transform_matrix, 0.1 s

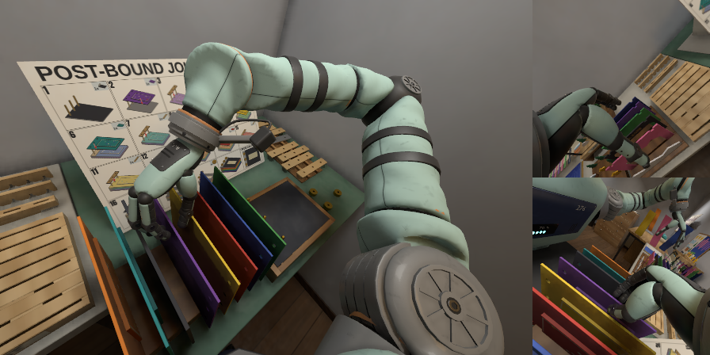R 373 -102 158, -25 8 -96, -4 99 9, 13, tips 13 26 105, 18 52 105, 3 52 105. L 431 271 234, 0 0 -100, -100 0 0, 81, tips 13 10 103, 18 -89 104, 3 -90 105. Base. Head -44 32. Camera 223 -63 411, 41 -59 -69, -66 -72 22
right matrix: -0.967 -0.044 -0.252 0.373 -0.065 0.995 0.077 -0.102 0.247 0.091 -0.965 0.158; gripper: 0.013; thumb: 0.013 0.026 0.105; index: 0.018 0.052 0.105; middle: 0.003 0.052 0.105
left matrix: 0.001 -1.000 -0.005 0.431 -1.000 -0.001 0.002 0.271 -0.002 0.005 -1.000 0.234; gripper: 0.081; thumb: 0.013 0.010 0.103; index: 0.018 -0.089 0.104; middle: 0.003 -0.090 0.105
base: 0.000 0.000 0.000
head: -0.772 0.550

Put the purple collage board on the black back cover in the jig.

right matrix: -0.967 -0.044 -0.251 0.374 -0.056 0.998 0.041 -0.102 0.249 0.053 -0.967 0.147; index: 0.018 0.053 0.106
left matrix: 0.001 -1.000 -0.005 0.431 -1.000 -0.001 0.002 0.271 -0.002 0.005 -1.000 0.233
